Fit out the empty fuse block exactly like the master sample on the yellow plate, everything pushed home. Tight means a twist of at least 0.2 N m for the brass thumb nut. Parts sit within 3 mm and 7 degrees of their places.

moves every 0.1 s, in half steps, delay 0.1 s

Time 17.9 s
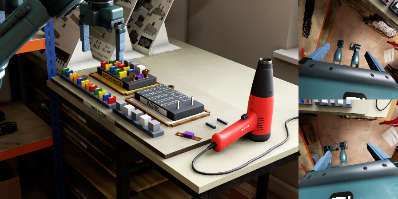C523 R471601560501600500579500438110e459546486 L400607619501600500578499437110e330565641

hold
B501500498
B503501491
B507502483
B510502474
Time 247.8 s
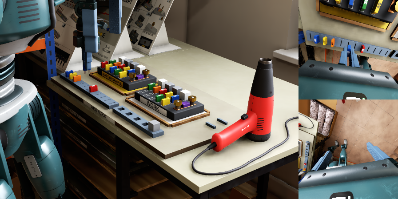C523 R481562461501600500474500403110e408507444 L452651673500600500557500418008e412534683

L591496441e552544525
L592500439e565550524
L594500438e574552521
L592500439e580554514
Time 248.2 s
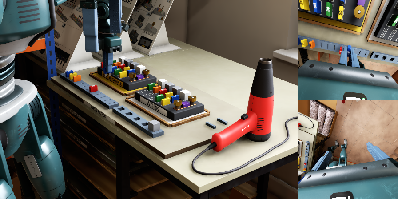C523 R481562461501600500474500403110e408507444 L470650662500600500557500418008e421542687

L591500441
L591500441
L590500439
L589502442
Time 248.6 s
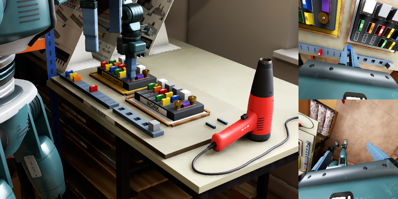C523 R481562461501600500474500403110e408507444 L492650647500600500558500418008e446556688

L583506444
L563522458
L541536473
L518536486501500497500
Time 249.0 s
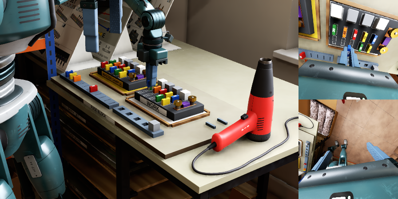C523 R481562461501600500474500403110e408507444 L506654638499600499558500418008e459562685

L505526496
L498512501
hold
hold
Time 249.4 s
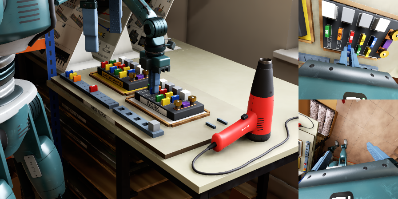C523 R481562461501600500474500403110e408507444 L507658637500600500558500418008e463565683

L500500500
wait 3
L500502500
L502508499501500502500
L502512499
L502512499
L500510500
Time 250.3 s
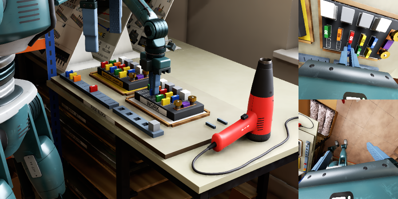C523 R481562461501600500474500403110e408507444 L507660637500600500558501418008e464566682

L500512500
L500516500
L500516500
L500518500
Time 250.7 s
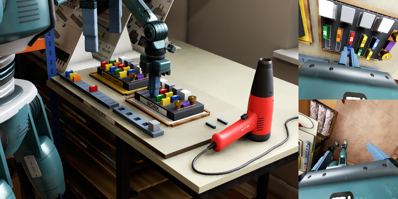C523 R481562461501600500474500403110e408507444 L507661637500600501558501418008e465566682

L500522500
L500520500
hold
L500514500
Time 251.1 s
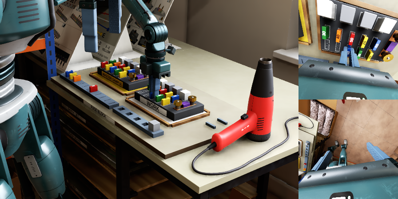C523 R481562461501600500474500403110e408507444 L507663637500600501558501418008e465567681

L500508500
L500506500
L500502500
hold
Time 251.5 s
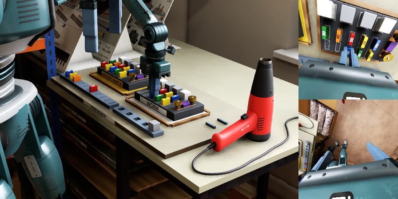C523 R481562461501600500474500403110e408507444 L507663637500600500558501418008e465567681

L500500500
hold
hold
L500500500500500500510
L500500500500500500507
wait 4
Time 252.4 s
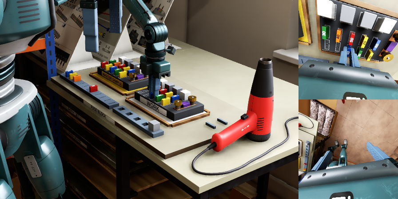C523 R481562461501600500474500403110e408507444 L507663637500600500558500418014e465567682

L500492500
L502478499
L499452503
L494424507
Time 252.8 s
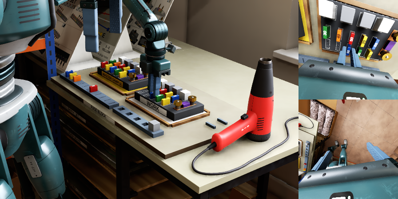C523 R481562461501600500474500403110e408507444 L508660637500600500558500418015e464566682

L475418518498500501503
L450432537
L428456553e403458527
L417480562e395462517
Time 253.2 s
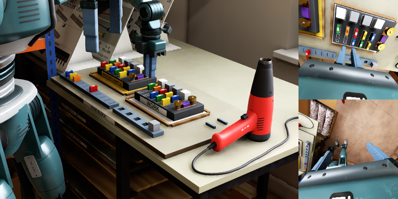C523 R481562461501600500474500403110e408507444 L500643643500600500558500418018e446556688

L411496564
L410502567
L412502566e399456490
L410500567
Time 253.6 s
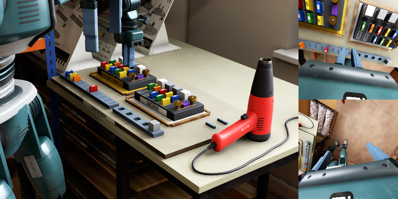C523 R481562461501600500474500403110e408507444 L483642655500600500558500418018e429548689

L413500564
L411500564
L411500564e424460465
L411500564498498501500
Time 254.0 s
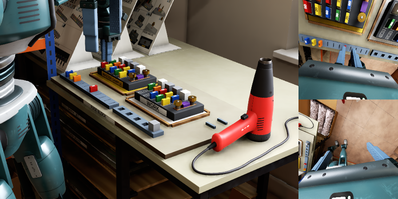C523 R481562461501600500474500403110e408507444 L463642670500600500557500418018e409538684

L411504564e464450467
L411506564e499442475
L417522562e524456491
L429546555e539490513
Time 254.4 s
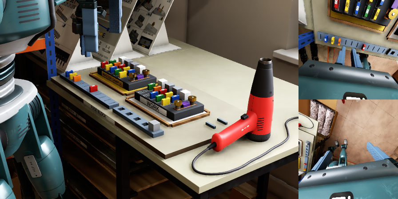C523 R481562461501600500474500403110e408507444 L441643686500600500558500419018e402526676

L451562538e533524526
L472566522e530538529
L488554509e526538524
L497536503e519526516
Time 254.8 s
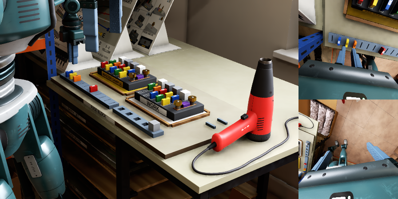C523 R481562461501600500474500403110e408507444 L432656693500600499558500419018e409533682

L500520500
hold
hold
hold
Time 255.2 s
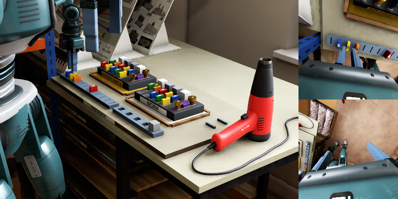C523 R481562461501600500474500403110e408507444 L432660693500600500558500419018e410535683

hold
hold
L501510502
L501520504
L503528503
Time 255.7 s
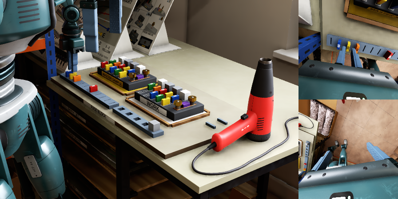C523 R481562461501600500474500403110e408507444 L432661694500600500558500419018e411535683

L500530500
L500524500502502499500
L500514500
L498506501
